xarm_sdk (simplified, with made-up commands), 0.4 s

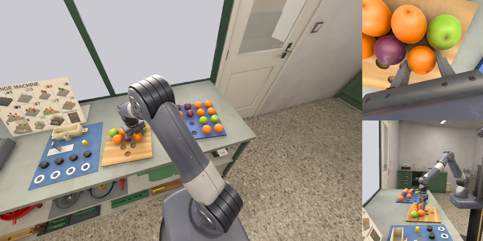R 528 245 42, 0 1 -100, 40 -92 0, 53. Base. Camera 17 132 703, 63 -19 -75, -29 -96 0
arm.set_servo_cartesian([528.3, 244.7, 41.7, -179.8, -0.4, 23.3])
arm.set_gripper_position(412)
base.move(0.0, 0.0, 0.0)

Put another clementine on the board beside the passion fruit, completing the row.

arm.set_servo_cartesian([528.6, 244.7, 38.3, -180.2, -0.7, 23.3])
arm.set_gripper_position(528)
base.move(-0.1, 0.1, 0.0)
